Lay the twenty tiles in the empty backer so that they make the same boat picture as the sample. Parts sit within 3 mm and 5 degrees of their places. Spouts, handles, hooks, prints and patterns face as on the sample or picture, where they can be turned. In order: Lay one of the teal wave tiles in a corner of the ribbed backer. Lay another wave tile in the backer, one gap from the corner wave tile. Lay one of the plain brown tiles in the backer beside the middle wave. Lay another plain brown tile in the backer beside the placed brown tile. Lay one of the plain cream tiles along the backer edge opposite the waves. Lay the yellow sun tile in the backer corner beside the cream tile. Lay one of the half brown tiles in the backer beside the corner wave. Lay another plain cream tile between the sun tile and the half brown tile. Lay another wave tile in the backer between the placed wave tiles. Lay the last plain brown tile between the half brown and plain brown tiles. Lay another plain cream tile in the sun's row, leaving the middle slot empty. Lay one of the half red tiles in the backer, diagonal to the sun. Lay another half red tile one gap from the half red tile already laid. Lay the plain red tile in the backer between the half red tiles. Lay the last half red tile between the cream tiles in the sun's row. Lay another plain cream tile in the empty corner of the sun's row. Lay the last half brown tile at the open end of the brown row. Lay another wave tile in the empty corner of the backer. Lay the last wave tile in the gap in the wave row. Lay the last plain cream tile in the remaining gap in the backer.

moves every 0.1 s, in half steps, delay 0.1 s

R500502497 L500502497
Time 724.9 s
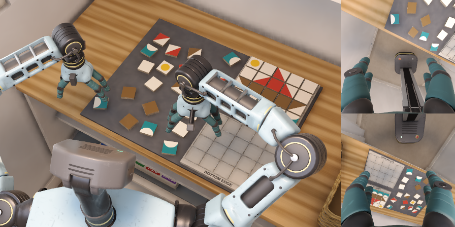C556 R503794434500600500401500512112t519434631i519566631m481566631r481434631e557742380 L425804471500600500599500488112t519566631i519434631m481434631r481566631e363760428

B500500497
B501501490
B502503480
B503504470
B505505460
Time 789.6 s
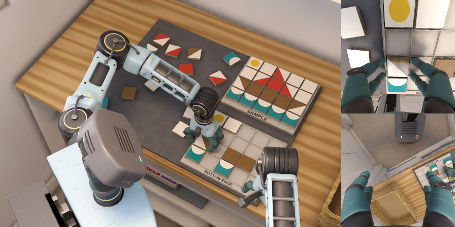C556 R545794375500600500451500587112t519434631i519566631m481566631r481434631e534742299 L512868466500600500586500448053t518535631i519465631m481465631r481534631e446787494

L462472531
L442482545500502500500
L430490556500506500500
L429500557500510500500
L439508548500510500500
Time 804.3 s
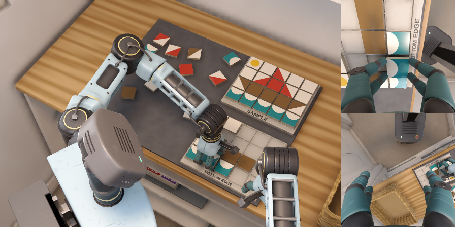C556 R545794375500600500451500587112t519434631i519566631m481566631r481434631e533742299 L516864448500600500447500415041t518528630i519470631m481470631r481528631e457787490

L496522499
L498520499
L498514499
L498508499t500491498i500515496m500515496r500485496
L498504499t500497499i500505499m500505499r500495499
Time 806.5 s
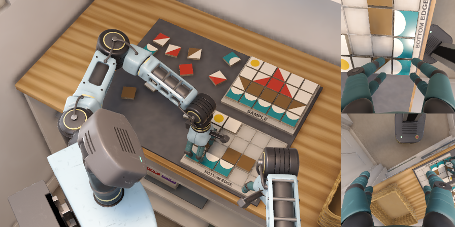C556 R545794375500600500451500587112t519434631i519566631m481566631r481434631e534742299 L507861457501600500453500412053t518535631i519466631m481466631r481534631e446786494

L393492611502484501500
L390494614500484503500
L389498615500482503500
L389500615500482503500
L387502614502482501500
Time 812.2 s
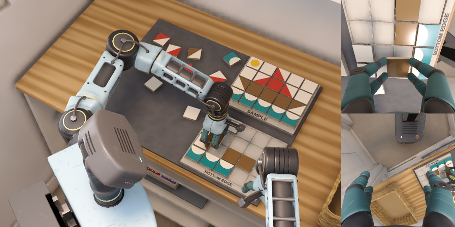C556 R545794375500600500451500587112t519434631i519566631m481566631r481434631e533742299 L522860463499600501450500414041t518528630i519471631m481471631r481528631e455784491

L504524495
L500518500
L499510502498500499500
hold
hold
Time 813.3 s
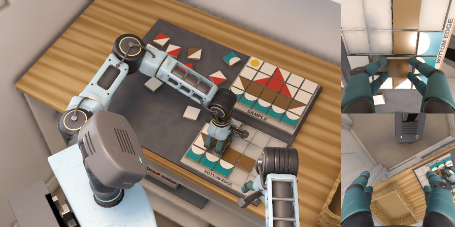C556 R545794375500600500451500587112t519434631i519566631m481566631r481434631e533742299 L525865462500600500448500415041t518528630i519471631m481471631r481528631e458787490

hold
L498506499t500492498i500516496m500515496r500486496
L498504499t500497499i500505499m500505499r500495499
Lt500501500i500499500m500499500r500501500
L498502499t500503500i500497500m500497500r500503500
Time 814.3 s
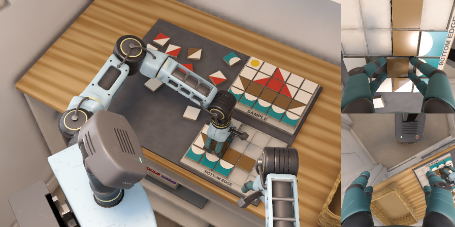C556 R545794375500600500451500587112t519434631i519566631m481566631r481434631e533742299 L525867462500600500448500415048t518532630i519468631m481468631r481532631e458788490

L498498499484500510500t500501500
L497498497482500511500
L494498492486500509500
L492500488492500506500
L491500486
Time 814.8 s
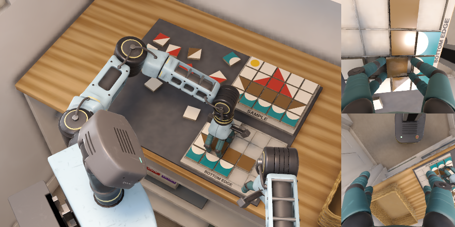C556 R545794375500600500451500587112t519434631i519566631m481566631r481434631e533742299 L524867461494599490448488415049t518533630i519467631m481468631r481532631e459789489

L492500488
L494500492
L494500495t500502500i500498500m500497500r500503500
L497494497501500498500
L494486500505498497500
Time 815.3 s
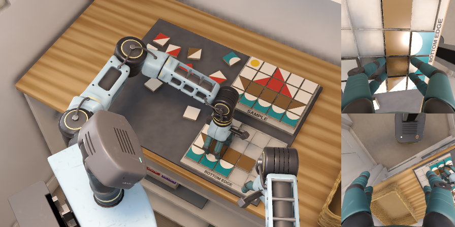C556 R545794375500600500451500587112t519434631i519566631m481566631r481434631e533742299 L523867459493599488448486416050t518533630i519467631m481467631r481533631e458789489

L487474512508490494500
L473468527511480494500
L455470554511466494500
L436478579511452496500
L420486603511442496500
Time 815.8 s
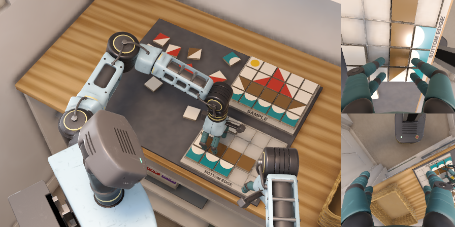C556 R545794375500600500451500587112t519434631i519566631m481566631r481434631e533742299 L519861463497600494457493410053t518535630i519466631m481465631r481535631e452786492

L410490618510438498500e385492519
L404494626508436499500e382494511
L402496627504436501500
L399500627502436501500
L401502629502436501500
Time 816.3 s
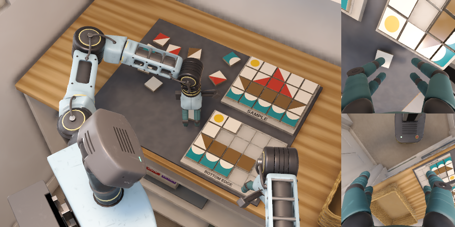C556 R545794375500600500451500587112t519434631i519566631m481566631r481434631e533742299 L501859488501600499501499400053t518535630i519465631m481465631r481535631e427785496

L400506630502436501500
L401508629502438501500
L409512620502438501500
L418514606502438501500
L433518585502442501500
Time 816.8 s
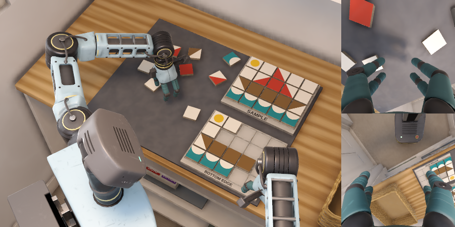C556 R545794375500600500451500587112t519434631i519566631m481566631r481434631e533742299 L480860516501600499546499411053t518535630i519465631m481465631r481535631e409787493

L449522564502450501500
L469526539502464501500
L486528519502478501500
L496524505
L498518499
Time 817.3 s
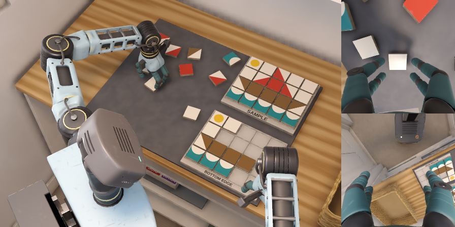C556 R545794375500600500451500587112t519434631i519566631m481566631r481434631e533742299 L470864529500600500573500431053t518535630i519465631m481465631r481535631e407788492

hold
hold
hold
L500514497
L503526497500502500500
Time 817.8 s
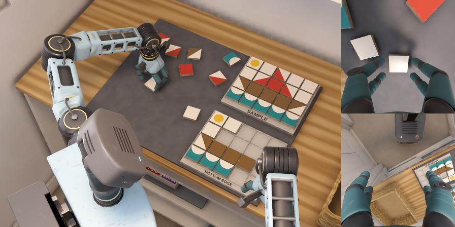C556 R545794375500600500451500587112t519434631i519566631m481566631r481434631e533742299 L470867529500600500574500432053t518535630i519465631m481465631r481535631e407788492

L503530497
L500524497
L498516499
L498510499t500495500i500505500m500505500r500495500
hold
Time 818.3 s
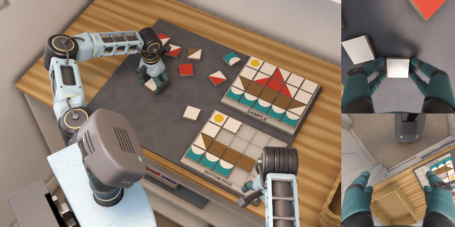C556 R545794375500600500451500587112t519434631i519566631m481566631r481434631e533742299 L470871529500600500573500432053t518534630i519466631m481465631r481535631e409789493

Lm500505500
Lt500496500i500505500m500505500r500495500
Lt500496500m500505500
Lt500501500i500505500m500499500
Lt500498500m500505499r500496499
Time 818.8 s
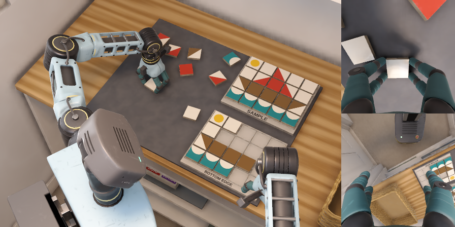C556 R545794375500600500451500587112t519434631i519566631m481566631r481434631e533742299 L470872529500600500573500432045t518529631i519468631m481470631r481530631e409789493

Lt500493499i500512498m500513498r500488498
Lt500487497i500520495m500521495r500481495
Lt500487497i500521495m500521495r500480495
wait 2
L500500497
L500494497
L500484497
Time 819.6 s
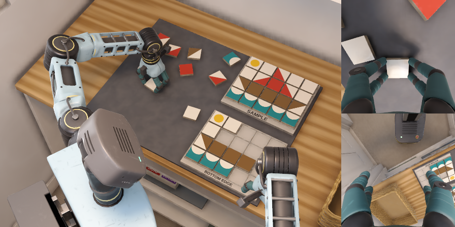C556 R545794375500600500451500587112t519434631i519566631m481566631r481434631e533742299 L470872529500600500573500432042t518527630i519470631m481471631r481528631e409789493

L507468492
L519454485501498498500
L545448467500496500500
L570452450500494500500e532486512
L596460433500494500500e555486516
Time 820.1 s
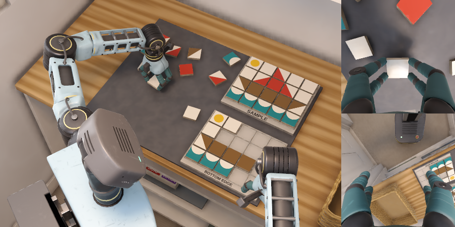C556 R545794375500600500451500587112t519434631i519566631m481566631r481434631e533742299 L475864525500600500574500433042t518528630i519470631m481471631r481529631e409788493

L612468420500494500500e573484516
L620476414500492500500e590486512
L623482411500492500500e601486509
L624488409e609486503
L624492409498494499500
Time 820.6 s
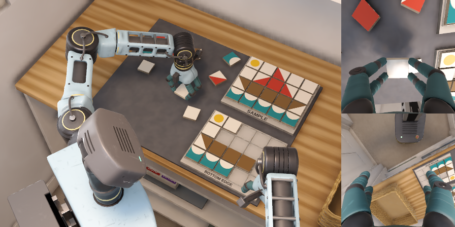C556 R545794375500600500451500587112t519434631i519566631m481566631r481434631e533742299 L500857508499600500578501437042t518528630i519470631m481471631r481529631e425785496

L624494409500492497500
L624496409500492497500
L624500409500492497500
L626502408498494499500
L626506411498494499500
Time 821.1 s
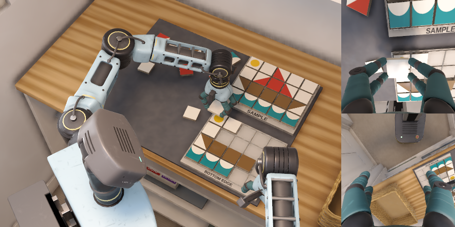C556 R545794375500600500451500587112t519434631i519566631m481566631r481434631e533742299 L527856489499600500581500441042t518528630i519470631m481471631r481529631e450784492

L623510411501494498500
L615512417501492498500
L601514427501492498500
L581518441500494497500
L561522455500494497500
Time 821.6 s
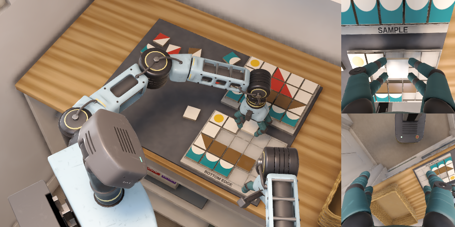C556 R545794375500600500451500587112t519434631i519566631m481566631r481434631e533742299 L552858472499600500584501446041t518528630i519470631m481471631r481529631e476788477

L535526475
L515528489
L504524498
L499518502
hold
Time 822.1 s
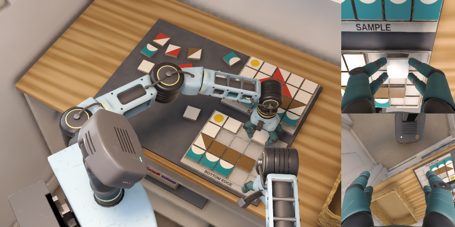C556 R545794375500600500451500587112t519434631i519566631m481566631r481434631e533742299 L559864467500600500585500447041t518528630i519470631m481471631r481529631e484792468

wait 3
L498500499
L498502499
L498508499501502498500
L499516502500504500500
L499520502
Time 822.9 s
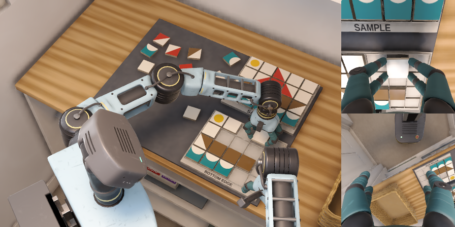C556 R545794375500600500451500587112t519434631i519566631m481566631r481434631e533742299 L559865467500600500585500447041t518528630i519470631m481471631r481529631e484793467

L500520500500502500500
L498514499
L498510499t500491498i500515497m500516496r500486497
Lt500497499i500505499m500505499r500495499
Lt500501500i500499500m500499500r500501500
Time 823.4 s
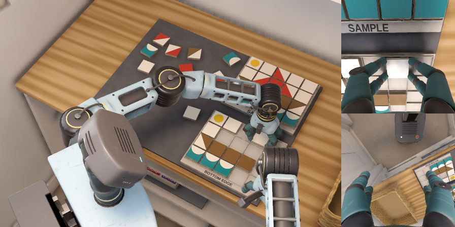C556 R545794375500600500451500587112t519434631i519566631m481566631r481434631e533742299 L559868467500600500584500446042t518528630i519470631m481471631r481529631e485795466

Lt500503500i500497500m500497500r500503500
Lt500505500i500495500m500495500r500505500
L497502500r500504500
hold
hold
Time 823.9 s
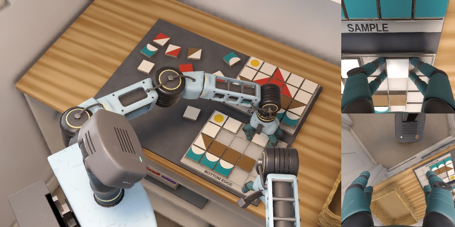C556 R545794375500600500451500587112t519434631i519566631m481566631r481434631e533742299 L559868467500600500584500446052t518533630i519465631m481466631r481534631e485795466

hold
Li500501500
L497498500t500501500
L497490500
L497482500
L493466505
L482450511500502500500r500501500
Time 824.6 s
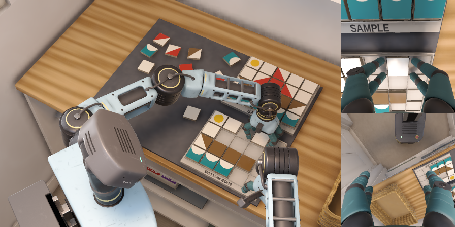C556 R545794375500600500451500587112t519434631i519566631m481566631r481434631e533742299 L559866468500600500584500446053t518534630i519465631m481465631r481534631e485794467

L458442527500506500500e461454554
L431442546500508500500
L402452566500510500500
L383462579499510502500
L373472585499510502500
